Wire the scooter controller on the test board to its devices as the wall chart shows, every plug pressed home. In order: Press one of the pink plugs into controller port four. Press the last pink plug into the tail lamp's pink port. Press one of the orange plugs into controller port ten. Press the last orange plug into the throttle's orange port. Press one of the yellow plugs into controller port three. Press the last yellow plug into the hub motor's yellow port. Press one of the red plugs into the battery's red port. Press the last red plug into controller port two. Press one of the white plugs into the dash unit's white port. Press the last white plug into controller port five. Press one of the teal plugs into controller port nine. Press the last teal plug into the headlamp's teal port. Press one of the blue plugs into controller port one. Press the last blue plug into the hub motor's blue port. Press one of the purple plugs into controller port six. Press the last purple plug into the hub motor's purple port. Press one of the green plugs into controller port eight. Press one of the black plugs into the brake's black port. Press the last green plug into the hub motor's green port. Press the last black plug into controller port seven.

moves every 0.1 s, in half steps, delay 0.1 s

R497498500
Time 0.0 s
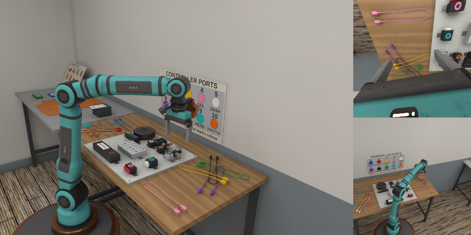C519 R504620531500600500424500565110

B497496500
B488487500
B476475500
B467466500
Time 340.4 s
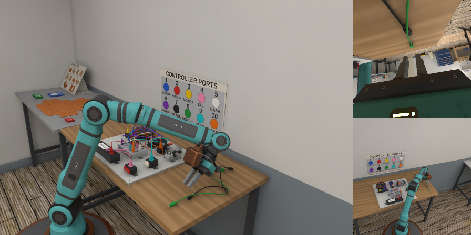C519 R514660498440566454561500421019

hold
R497498500
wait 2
R488506493501500498508
R477518484502502497500
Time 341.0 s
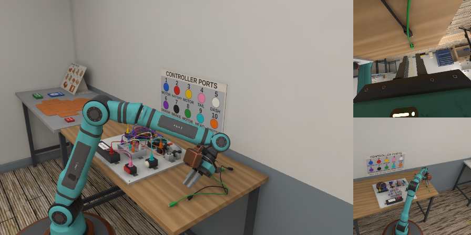C519 R514660498440566454561500421019

R459536471504504495500
R448548460505506494500
R442554458505506494500
R446552459505504494500
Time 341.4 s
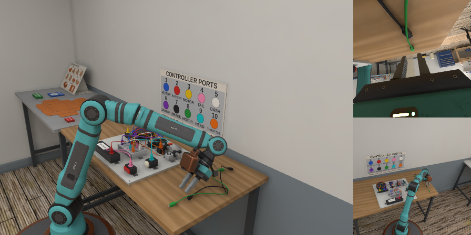C519 R509666494441568456560500420027

R455546467
R463536476
R473526483
R481518489
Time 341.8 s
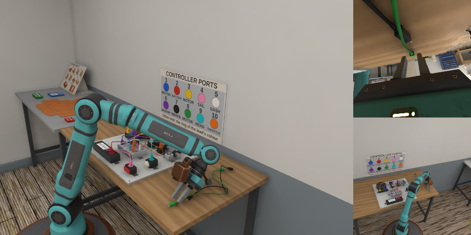C519 R503673489442569458558500419027

R487510493
hold
hold
hold
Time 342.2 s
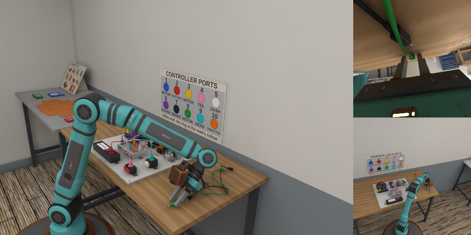C519 R501675488442570458558500419027

hold
R498498499500500500473
hold
hold
hold
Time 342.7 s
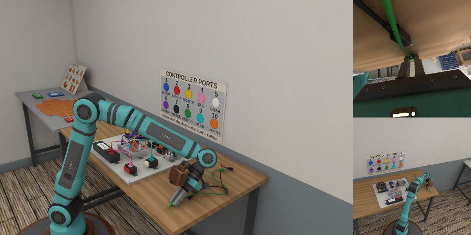C519 R501675488442570458558500419012

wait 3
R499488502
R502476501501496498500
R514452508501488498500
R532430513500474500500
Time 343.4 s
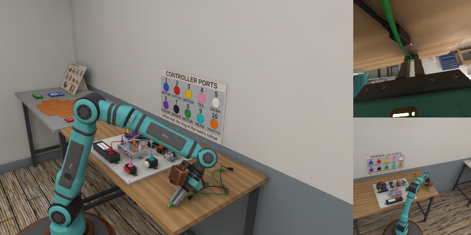C519 R501674488442570458559500419012

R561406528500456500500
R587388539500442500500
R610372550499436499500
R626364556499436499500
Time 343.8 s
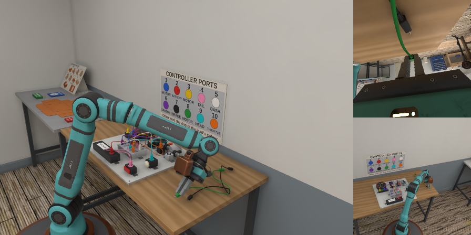C519 R511660492452570447575501434012

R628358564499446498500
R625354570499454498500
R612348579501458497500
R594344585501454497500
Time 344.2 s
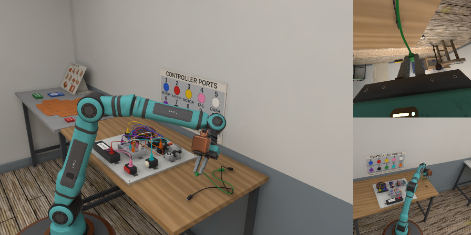C519 R528642500468570436589500455013

R565336583500444500500
R535330572500432500500
R501324548499426498500
R470318522500428498500
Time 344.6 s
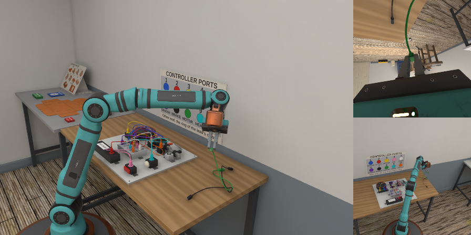C519 R540619512486570430598501481012

R441316496502440498500
R424316478502454498500
R414320467504462498500
R414326464508462501500
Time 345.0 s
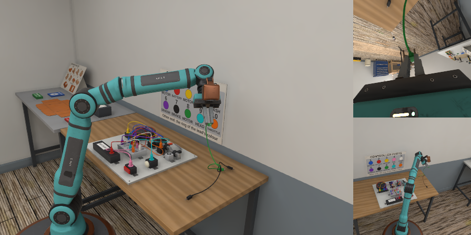C519 R535592514510571430599500514012

R421342467512456502500
R431362471515448506500
R448388480515444507500
R460408487516442508500
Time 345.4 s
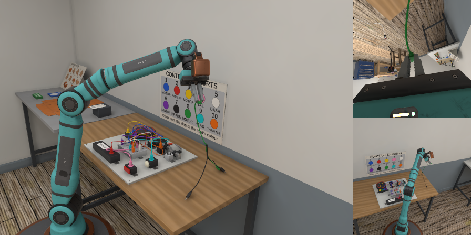C519 R523568509523575438594500535012

R471424491515444507500
R477432496514444508500
R479438496512448508500
R483444499511450509500
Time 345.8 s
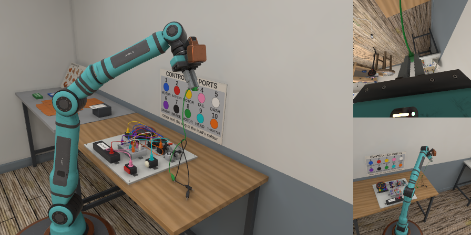C519 R518554507537581455577500564012

R489452501509456508500
R494460503507460507500
R500468506505464506500
R502474506504470505500
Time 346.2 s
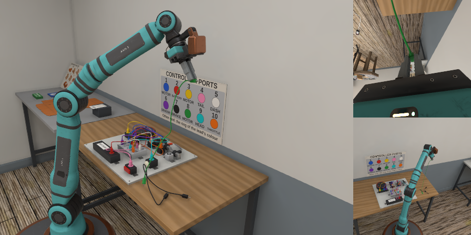C519 R517548507542585467562500579012

R501482504502480503500
R499488503
hold
hold
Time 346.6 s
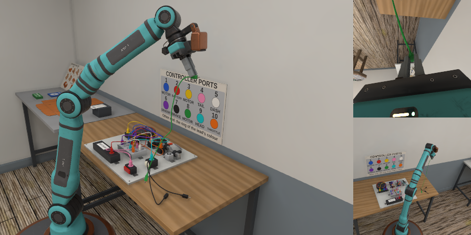C519 R517545508544586474551500586012

hold
hold
hold
hold
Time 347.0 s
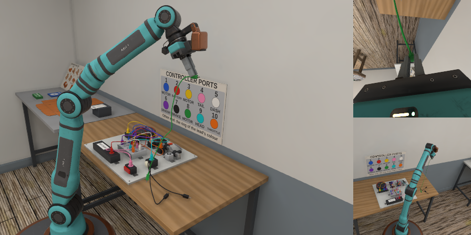C519 R517545508544586474551500586012

hold
hold
hold
hold
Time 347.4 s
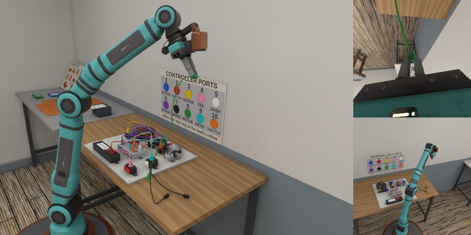C519 R517545508544586474551500586012

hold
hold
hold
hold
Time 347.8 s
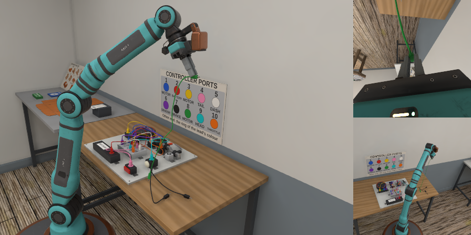C519 R517545508544586474551500586012

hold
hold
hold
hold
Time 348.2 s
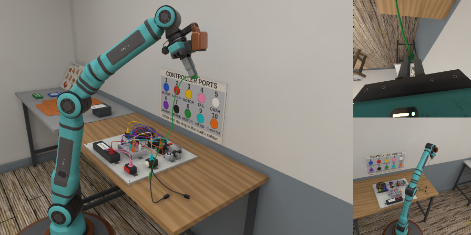C519 R517545508544586474551500586012

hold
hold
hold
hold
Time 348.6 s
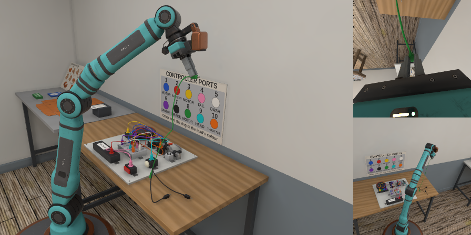C519 R517545508544586474551500586012

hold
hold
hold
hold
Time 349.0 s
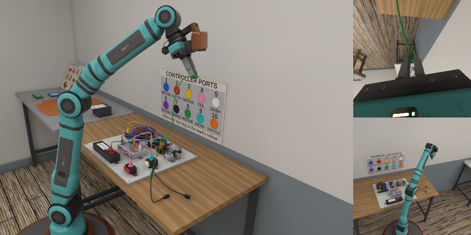C519 R517545508544586474551500586012

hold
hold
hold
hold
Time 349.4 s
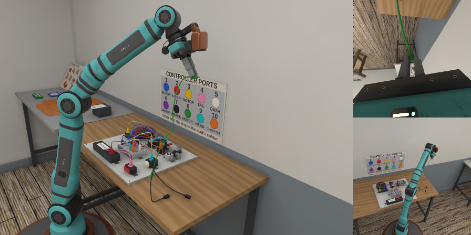C519 R517545508544586474551500586012

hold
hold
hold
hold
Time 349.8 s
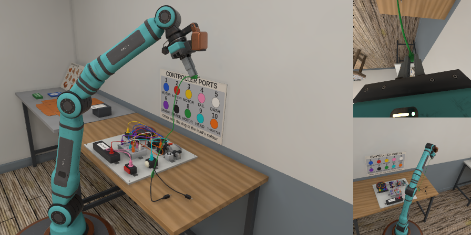C519 R517545508544586474551500586012

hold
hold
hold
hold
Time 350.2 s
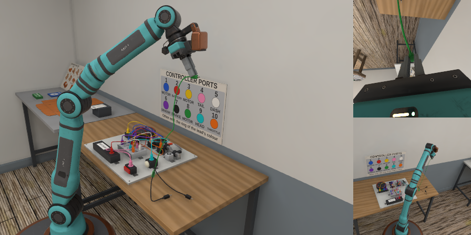C519 R517545508544586474551500586012

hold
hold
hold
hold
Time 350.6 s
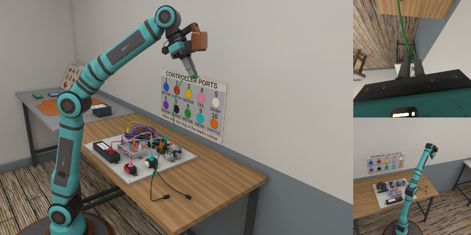C519 R517545508544586474551500586012

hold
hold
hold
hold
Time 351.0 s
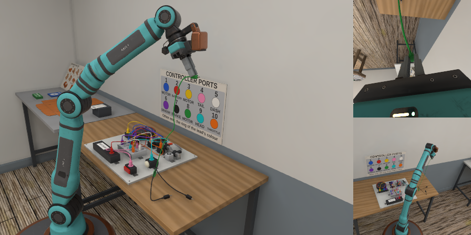C519 R517545508544586474551500586012

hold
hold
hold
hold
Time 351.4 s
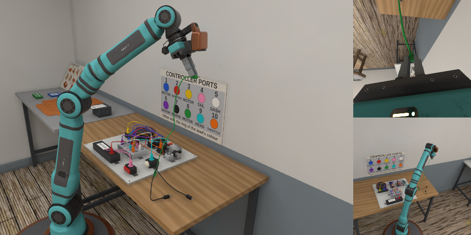C519 R517545508544586474551500586012

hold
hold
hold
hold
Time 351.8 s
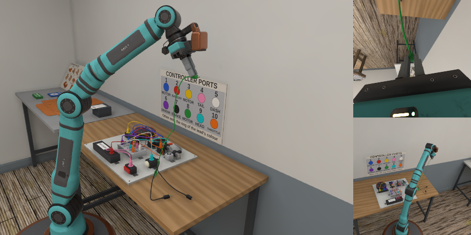C519 R517545508544586474551500586012

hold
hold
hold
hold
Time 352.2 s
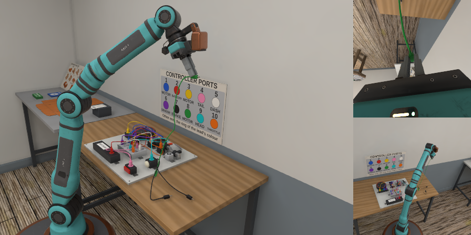C519 R517545508544586474551500586012

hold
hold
R502496503501496502500
R507496508502490503500
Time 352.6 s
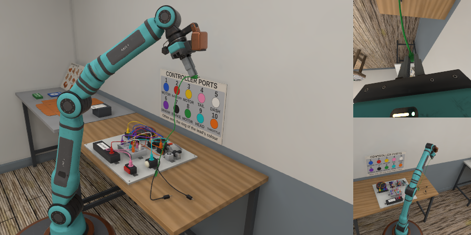C519 R517545508544586474551500586012

R521494516503478505500
R533496525503466505500
R546494535504456507500
R556496542503450507500
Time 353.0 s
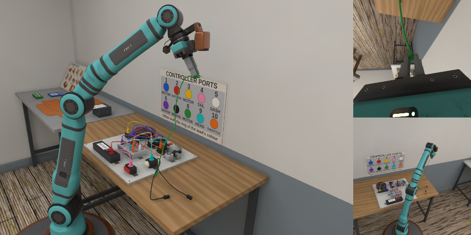C519 R520544510544587479543500590012

R565496547503448507500
R567498549502448506500
R566500549501450504500
R566502549502452502500
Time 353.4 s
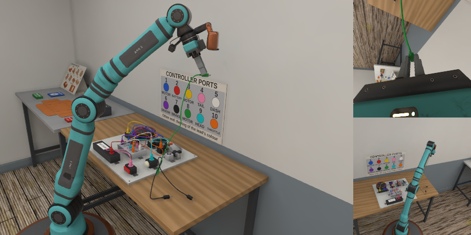C519 R531544518544589493515500599012

R560510547502454504500
R556522543502454504500
R544542538500454508500
R528560536499452512500
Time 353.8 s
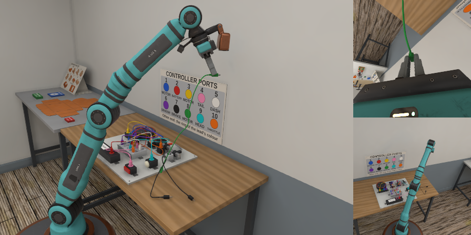C519 R540546524544590503494500600012

R499582538496446516500
R469600545494438521500
R429614556489430528500
R396620565482424532500
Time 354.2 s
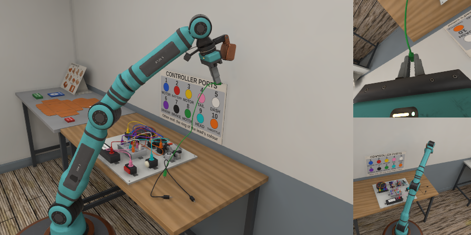C519 R542559531532594513463500593012

R373620576475420535500
R356616583469418537500
R350610585463416537500
R348604585456416536500
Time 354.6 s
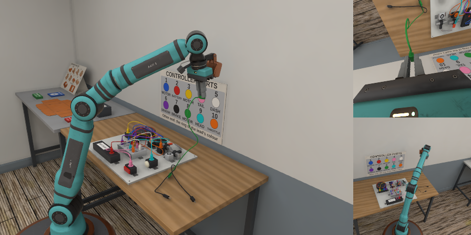C519 R527575541513599511432501573012

R351600581451416529500
R357594578448416523500
R361592576446414517500
R366590575445412513500
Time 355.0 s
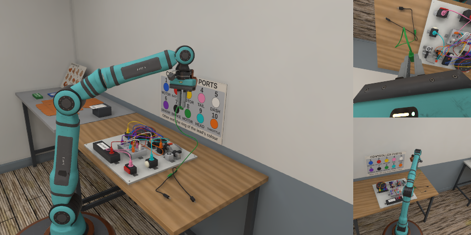C519 R504592553497599488407501537012

R367590575446412506500
R366592576449412499500
R362596580460418495500
R358600584470426493500
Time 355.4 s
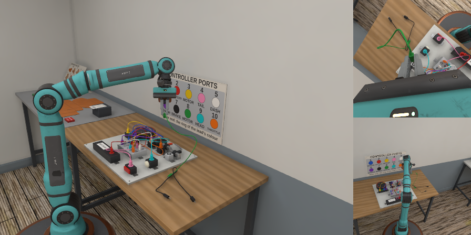C519 R485606565504591459400501491012

R354604589483440494500
R351608590490454497500
R353606588493466497500
R358604585493472497500
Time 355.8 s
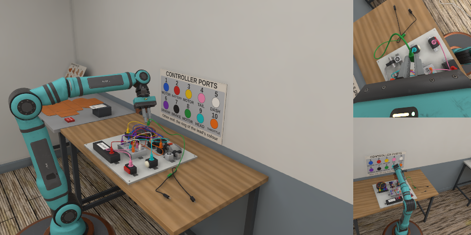C519 R463621578523584451410500457012

R369600576492474494500
R385600567489472491500
R410596552489474491500
R435592538490478493500
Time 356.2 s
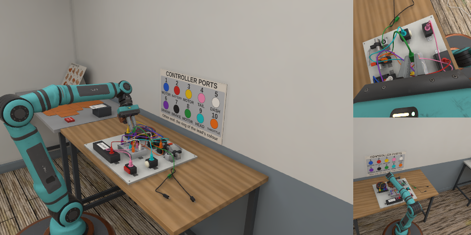C519 R443637590534580451417500444012

R461582523494486495500
R480572512
R492558504
R497546500
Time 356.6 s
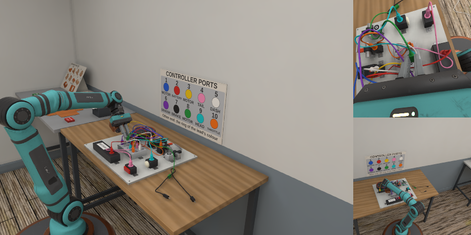C519 R435650595542576451423500436012

R498530499
R498520499
hold
R498504499
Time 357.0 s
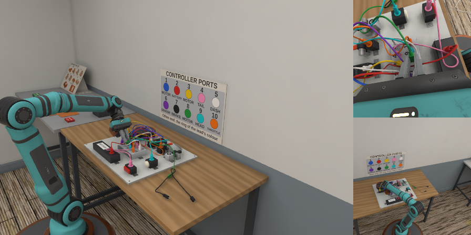C519 R435657595542576451424500435012

hold
hold
hold
hold
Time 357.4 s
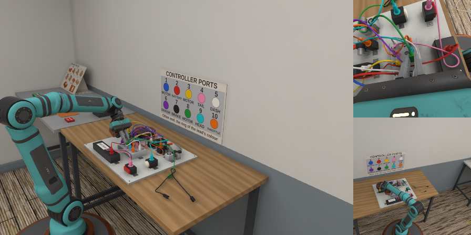C519 R435657595542576451424500435012

hold
R500500497
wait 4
R502502501
R502504504
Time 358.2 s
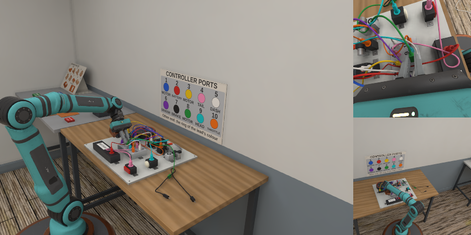C519 R435658595542576451424500436012

R500508506
R496510505
R492510501
R490508499
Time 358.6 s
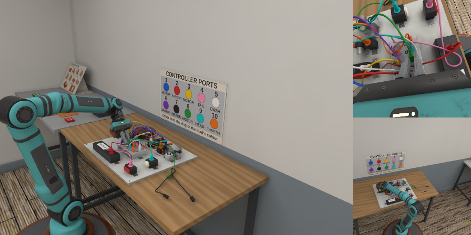C519 R435659596542576451424500436012

R492510501
R494510500
R497508500
hold
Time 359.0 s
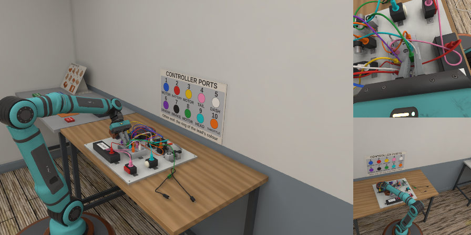C519 R434660596542576450424500436012

hold
R498512499
R498518499
R498522499
R498528499
hold
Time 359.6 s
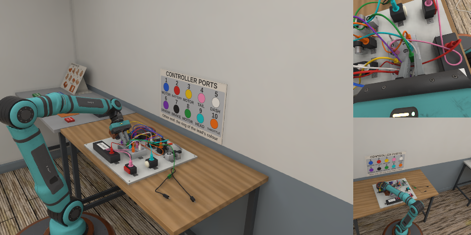C519 R434660596543575450424501436012

hold
R497522500
R497516500
R497512500
R497508500
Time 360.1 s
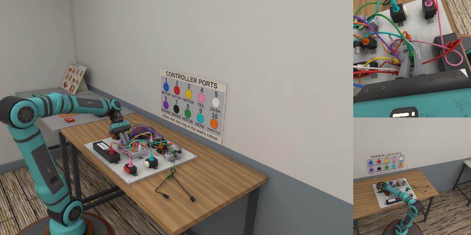C519 R434661596543575450424501436012

hold
hold
R497508500
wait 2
R497500500
R497492500
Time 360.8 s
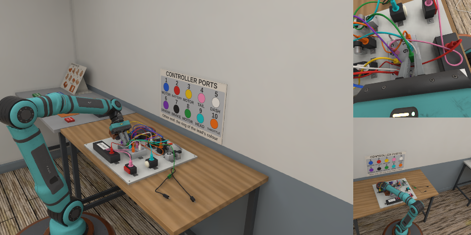C519 R434661596543575450424501436012

R497484500
R497478500
R498478499
hold
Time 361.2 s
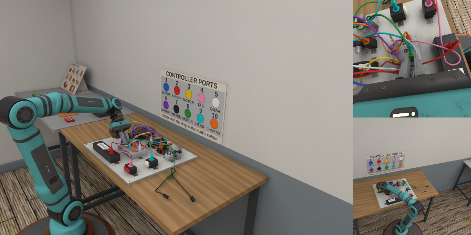C519 R434659596542576451424500435012

hold
hold
hold
hold
